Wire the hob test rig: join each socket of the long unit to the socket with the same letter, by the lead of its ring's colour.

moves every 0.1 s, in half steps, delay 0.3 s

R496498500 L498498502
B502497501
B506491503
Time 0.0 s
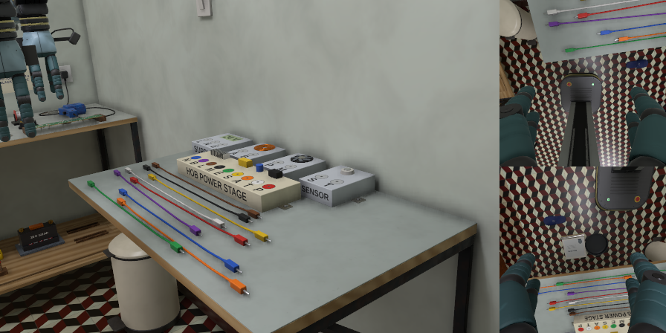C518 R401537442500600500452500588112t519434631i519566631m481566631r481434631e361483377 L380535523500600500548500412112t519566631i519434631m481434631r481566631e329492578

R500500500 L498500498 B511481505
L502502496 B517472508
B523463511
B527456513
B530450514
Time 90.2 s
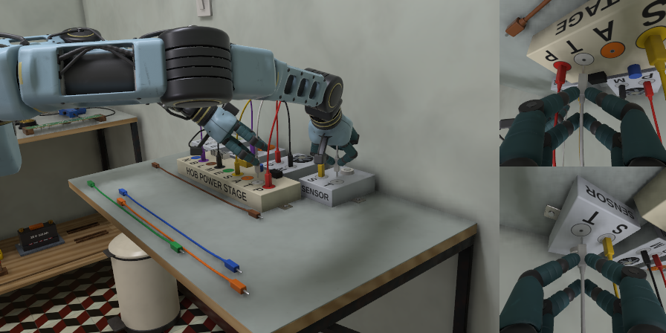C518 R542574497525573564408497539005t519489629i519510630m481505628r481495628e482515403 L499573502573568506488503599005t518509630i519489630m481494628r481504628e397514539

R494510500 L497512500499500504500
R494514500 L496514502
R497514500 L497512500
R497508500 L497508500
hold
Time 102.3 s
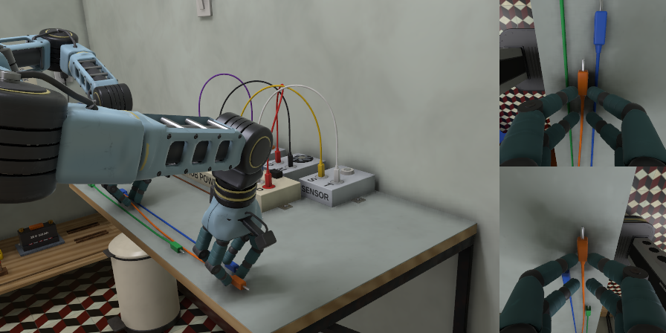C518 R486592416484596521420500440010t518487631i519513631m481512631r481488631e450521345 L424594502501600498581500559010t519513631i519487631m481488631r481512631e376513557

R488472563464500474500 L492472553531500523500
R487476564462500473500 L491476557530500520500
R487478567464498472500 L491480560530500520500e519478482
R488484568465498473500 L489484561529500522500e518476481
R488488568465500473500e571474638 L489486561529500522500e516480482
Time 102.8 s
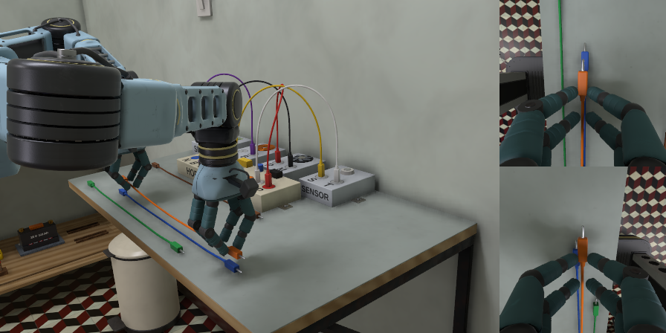C518 R484585425499600498420498440010t518487631i519513631m481512631r481488631e462517355 L423586510487597518581500559010t518513631i519487631m481489631r481511631e381507554

R487492570465500473500 L488488563528500520500e512488487
R488492571464500472500 L488490566528500520500
R488494571464498472500 L487494567528500520500
R487496573465498470500e514490658 L487496567528500520500
R487500570466500471500e499488657 L487498567526500519500
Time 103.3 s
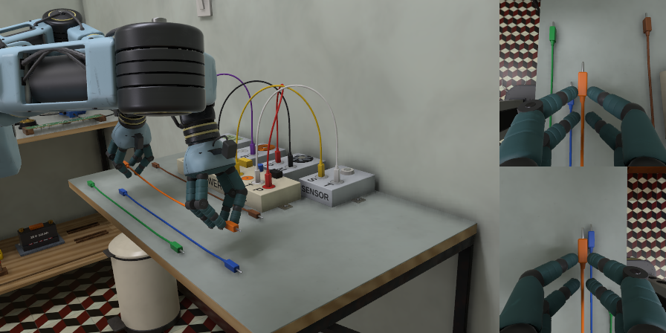C518 R483582439519594472420498440010t518487631i519513631m481512631r481488631e478512380 L421583524472588538581500559010t519513631i519487631m481489631r481511631e384503550

R488502568468500473500e483488656 L488500566526500519500
R491502563471500476500e471484643 L487500561525500518500
R491502554474498478500e465486623 L489502553522500515500
R492502544478498482500e464486598 L492502541517500511500
R494500533485498486500e467492576 L493500531512500508500
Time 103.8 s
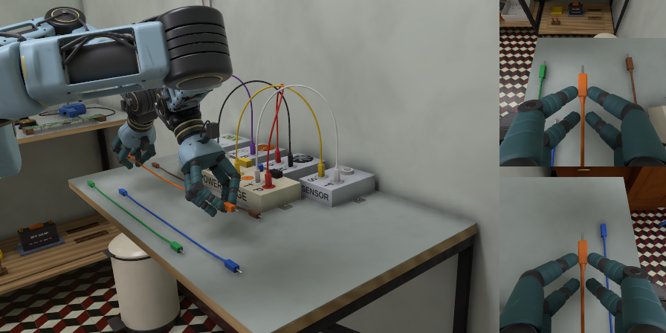C518 R481581453537578449419499441010t518487631i519513631m481512631r481488631e481510414 L419581538460575553580500559010t518513631i519487631m481489631r481511631e387503548

R495500520491500492500e476494549 L494500521509500505500
R496500510496500496500e487498526
Ri500498499
hold
hold
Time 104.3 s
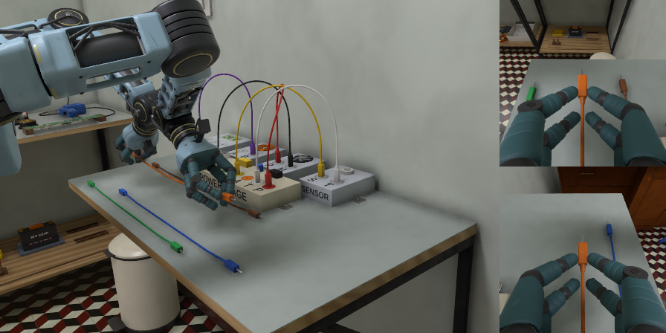C518 R480582463546563438420500441010t518487631i519513631m481512631r481488631e473507435 L417582548454564562580500560010t518513631i519487631m481489631r481511631e388504547

hold
hold
R500500497
R501500496
hold
hold
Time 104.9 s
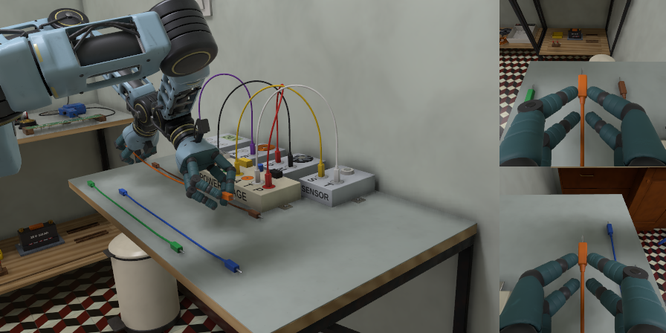C518 R480582463546563437420500440010t518487631i519513631m481512631r481488631e473507435 L417582548454563562580500560010t518513631i519487631m481489631r481511631e388504547

hold
R499500499
hold
R500498500t500502499i500497499m500497499r500503499 L499498499t500496498i500506498m500504498r500496498
R503490503t500507497i500489496m500490496r500510496 L501490501t500486493i500522489m500520490r500480490
R506482505t500513495i500481492m500482492r500518492 L503482506t500475486i500536476m500534477r500466477
R503478508501500499500t500515493i500477488m500480489r500520489 L507478510t500469479i500544463m500538467r500462467
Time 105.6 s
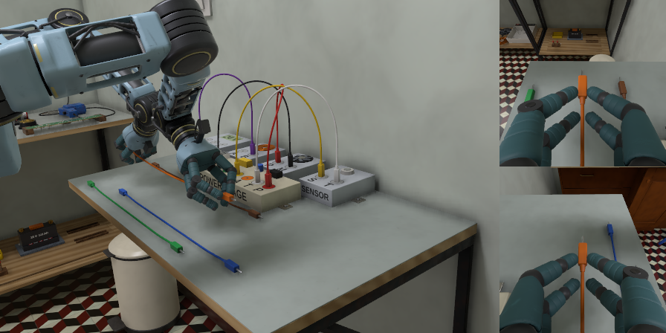C518 R481582463546563437420500440010t518487631i519513631m481512631r481488631e473507435 L417582548454563562580500560010t518513631i519487631m481489631r481511631e388504547

R502478510503500500500 L513478512499500499500
R498482511510504504500t500515493i500477488m500483490r500517490 L519482512493500496500t500471480
R495486512516508509500 L524486512487500491500t500471481
R493488513522512515500 L527488512480500484500
R493488513528514517500 L529488513472500480500
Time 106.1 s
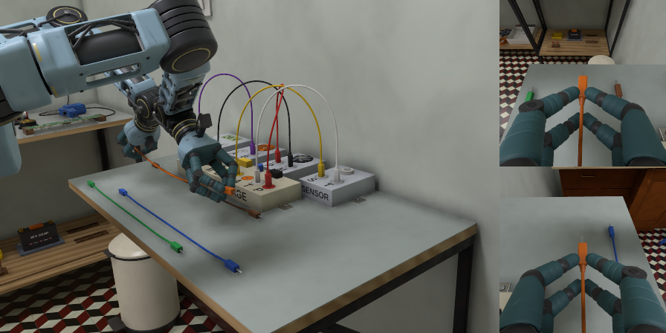C518 R482579464546563438420500440006t518489630i519511630m481505628r481495628e473505435 L418579550454564562580500560005t518509629i519489630m481496628r481505628e387502548

R493486513533516520500 L529488513469500477500
R493486513536518523500 L529488513467502474500
R493488513536518523500 L530488514465500473500
R492488514538520521500 L532486516465500473500
R492488517539520520500 L535486519464498472500
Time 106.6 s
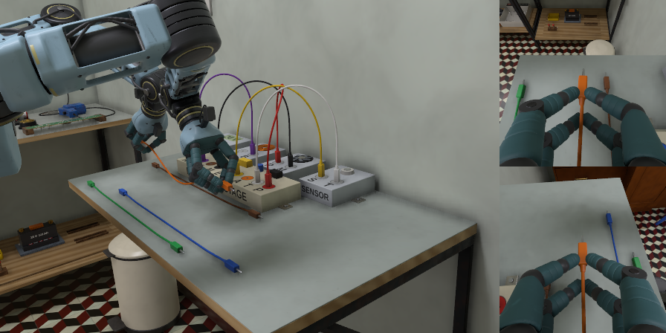C518 R480577467534577446415501447006t518489630i519511630m481505628r481495628e476503428 L424577552461577551580501560005t518509629i519489630m481496628r481505628e382500551

R491486519542522517500 L538486521465496470500
R491486522540524516500 L543486524466494471500
R491484524539528511500 L546484527471492473500
R491486530536530509500 L549484527471490476500
R493486531534532507500 L548484525472490477500
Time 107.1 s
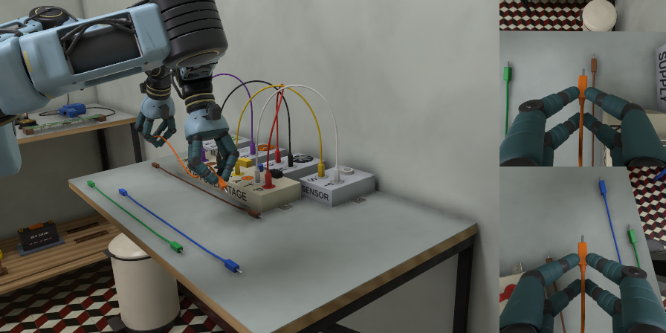C518 R478574472513594469408501462006t518489630i519511630m481505628r481495628e480503414 L433574556480594526580500561005t518509629i519489630m481496628r481505628e371501558

R491486533533534506500 L549486524474490478500
R493486531533536503500 L547486522477488478500t500472482i500544462
R494486533533538503500 L547486522478488480500
R495488531531538502500 L546488521478486480500
R495488531531538502500 L546488521479486478500
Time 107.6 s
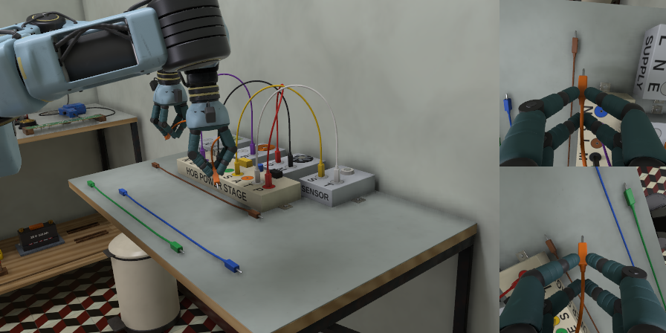C518 R476572479503600493401502484006t518489630i519511630m481505628r481495628e481504407 L444571561495600504575501566005t518509629i519489630m481496628r481505628e370505559

R495490531530538500500 L546488521479484478500
R494490530530538500500 L547488520481484477500
R495490531531538499500 L547490520481482477500
R498490528531538496500e499498486 L549492518482480475500
R500492527532536492500e498496490 L547494517483478474500
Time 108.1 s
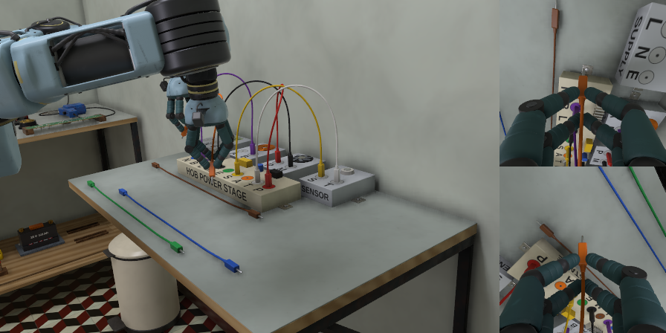C518 R476570487504599514401502513006t518489630i519511630m481505628r481495628e481505403 L455569566511599489568501573005t518509629i519489630m481496628r481505628e373509559

R505496527531532488500 L546496513486474471500
R509500525531530485500 L543498507488470469500
R515502525529528486500 L538502503490464469500
R519506523528526485500 L535506500489462471500
R526508525526524486500t500514494i500476487 L534508496489460471500
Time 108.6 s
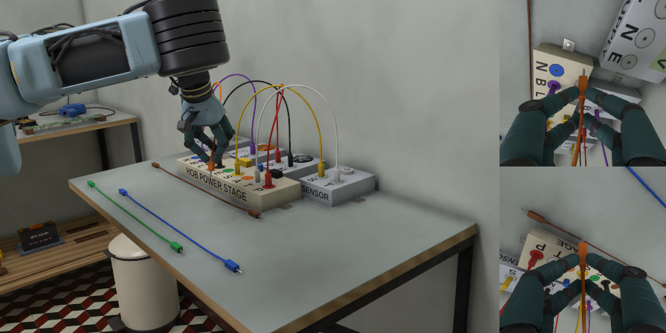C518 R477568493515593534408501538006t518489630i519511630m481505628r481495628e481505400 L466568569531593480556500583005t518509629i519489630m481496628r481505628e374513558

R529512527525522485500t500517492i500472483m500478487r500521487 L537510493488462472500
R534514531524520486500t500520490i500468479m500474483r500526483 L539512490489464474500
R535516536524518486500t500523487i500464475m500471479r500529479 L545516490489468476500
R540518542521516489500t500526484i500461470m500468474r500533474 L555518491489476479500
R541518547521512492500t500529481i500459465m500465469r500536469 L562520489489482482500
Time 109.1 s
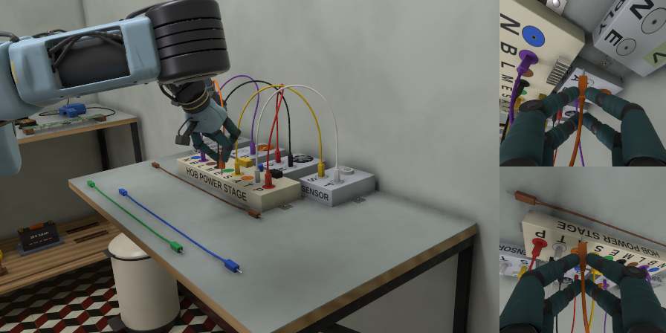C518 R481569499530584545416501554006t518489630i519511630m481505628r481495628e481508401 L473569569552584484533498594005t518509629i519489630m481496628r481505628e370515561

R538516544517508494500t500530480i500457462m500463467r500537467e502540524 L558518491491488486500
R531514534513504495500i500457463 L546514491494492489500
R519508521t500529481 L527506495
Rt500530480i500458464 L510502495498498496500
Rt500526485i500462472m500468475r500532475
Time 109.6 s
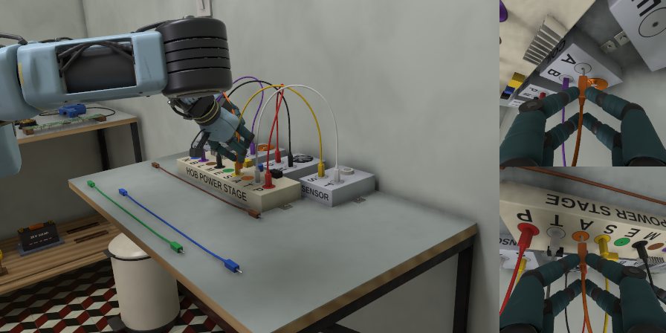C518 R490573508541574554422498563005t518490630i519510630m481505628r481495628e482514406 L486573568566574488516502599005t518509629i519489630m481496628r481505628e375520558

Rt500521489i500469480m500475483r500525483 Lt500472483i500544461
Rt500515493i500476487m500482489r500518489 L499498499
Rt500514494i500478489m500484491r500516491
Ri500477488
R499500499 L497500497500500503500
